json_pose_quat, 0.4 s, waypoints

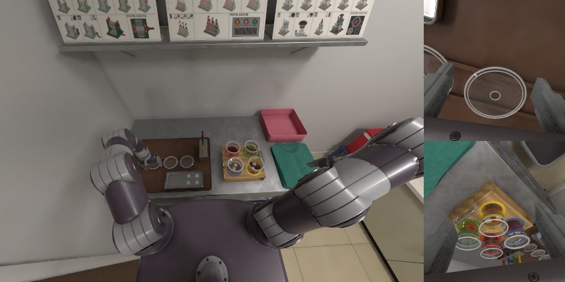R 262 -470 308, 19 31 -93, -85 53 1, 94. L 456 377 67, 0 -1 -100, -13 99 -1, 94. Base. Camera 16 -2 932, 59 -2 -81, -4 -100 0
{"right": {"position": [0.262, -0.470, 0.308], "rotation": [0.160, -0.478, 0.859, 0.093], "gripper": 0.094}, "left": {"position": [0.456, 0.377, 0.067], "rotation": [0.001, 0.063, -0.998, 0.004], "gripper": 0.094}, "base": [0.000, 0.000, 0.000]}

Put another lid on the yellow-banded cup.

{"left": {"position": [0.458, 0.387, 0.065], "rotation": [-0.002, 0.067, -0.998, -0.003]}}
